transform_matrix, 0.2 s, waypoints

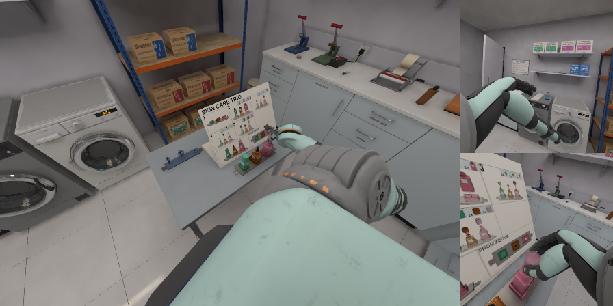R 237 -584 124, 49 1 -87, 4 -100 2, 23, tips 13 21 104, 20 56 105, 5 57 105. L 283 452 471, 65 -61 -46, -76 -51 -40, 81, tips 13 10 103, 18 -89 104, 3 -89 105. Base. Head -49 51. Camera 42 -57 658, 41 -47 -78, -75 -66 0
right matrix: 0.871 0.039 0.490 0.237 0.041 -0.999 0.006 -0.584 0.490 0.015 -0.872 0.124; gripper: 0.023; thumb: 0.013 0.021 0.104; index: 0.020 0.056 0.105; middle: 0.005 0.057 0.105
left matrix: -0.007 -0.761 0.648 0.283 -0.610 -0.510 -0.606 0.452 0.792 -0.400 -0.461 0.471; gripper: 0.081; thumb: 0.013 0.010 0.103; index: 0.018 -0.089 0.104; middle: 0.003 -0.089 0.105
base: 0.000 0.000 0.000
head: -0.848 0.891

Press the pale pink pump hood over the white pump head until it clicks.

right matrix: 0.875 0.039 0.482 0.237 0.041 -0.999 0.006 -0.583 0.482 0.014 -0.876 0.123; gripper: 0.008; thumb: 0.014 0.038 0.099; index: 0.019 0.047 0.103; middle: 0.005 0.048 0.102
left matrix: -0.006 -0.761 0.648 0.283 -0.610 -0.511 -0.606 0.453 0.792 -0.399 -0.461 0.471
head: -0.847 0.891
